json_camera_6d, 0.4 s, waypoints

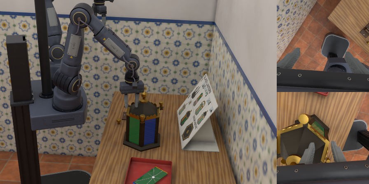R -35 64 1746, -3 90 42, -97 8 -24, 39. L -244 -428 2222, -4 91 42, 51 38 -77, 110. Camera 1040, 4 -90 -43
{"right": {"position": [-0.035, 0.064, 1.746], "rotation": [0.253, 0.417, -0.873, -0.967, 0.082, -0.241], "gripper": 0.039}, "left": {"position": [-0.244, -0.428, 2.222], "rotation": [0.860, -0.185, 0.475, 0.508, 0.382, -0.772], "gripper": 0.110}}

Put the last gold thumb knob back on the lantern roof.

{"right": {"position": [-0.081, 0.044, 1.804], "rotation": [0.839, 0.260, -0.478, -0.543, 0.341, -0.768], "gripper": 0.039}, "left": {"position": [-0.244, -0.428, 2.222], "rotation": [0.860, -0.186, 0.474, 0.508, 0.382, -0.772], "gripper": 0.110}}
